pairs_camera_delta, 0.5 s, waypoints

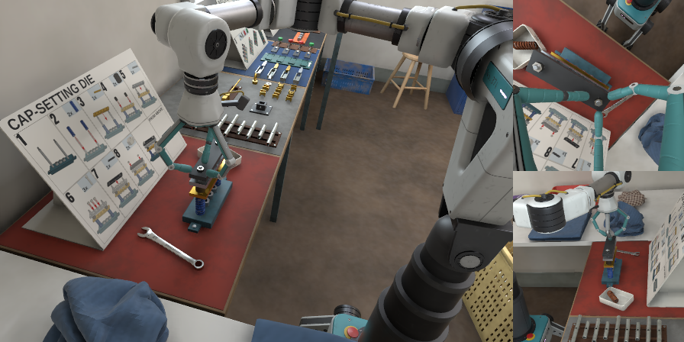R -118 14 758, -9 79 60, -20 58 -79, 36, tips 0 -24 167, 21 12 167, -21 12 167. Base. Camera 597, 9 -79 -60

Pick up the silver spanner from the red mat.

position x=-29 y=+14 z=-40 rotation rx=+0.0 ry=+7.5 rz=+4.8 grip=+1 thumb thumb_x=+0 thumb_y=+0 thumb_z=+0 index index_x=+1 index_y=+0 index_z=+0 middle middle_x=+0 middle_y=+1 middle_z=+0 | base forward=+0 left=+0 turn_left=+0.0
